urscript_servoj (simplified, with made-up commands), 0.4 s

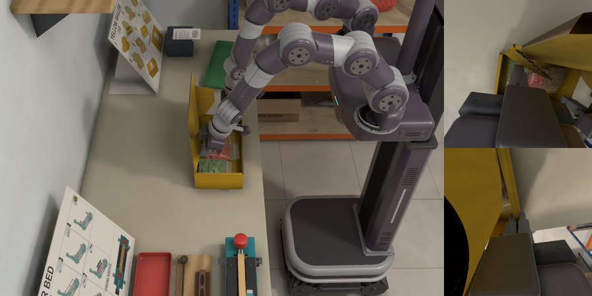R joints -17 64 -5 102 -1 18 19, 462 -68 64, 1 0 -100, -3 -100 0, 8. L joints 1 40 27 85 48 11 -45, 563 162 137, 37 -14 -92, 0 -99 15, 0. Torso joints 785. Base. Camera 532 1272 1344, -2 -68 -73, -100 2 0
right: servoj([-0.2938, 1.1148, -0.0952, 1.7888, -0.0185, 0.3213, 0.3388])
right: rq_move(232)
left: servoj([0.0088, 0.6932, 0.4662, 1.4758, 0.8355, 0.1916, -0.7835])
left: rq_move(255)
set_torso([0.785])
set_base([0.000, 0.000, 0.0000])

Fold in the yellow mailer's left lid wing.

right: servoj([-0.2919, 1.1371, -0.0910, 1.7743, -0.0031, 0.3108, 0.3119])
right: rq_move(255)
left: servoj([0.0033, 0.8573, 0.2731, 1.4246, 0.6332, 0.2540, -0.5673])
set_base([0.000, 0.000, -0.0001])
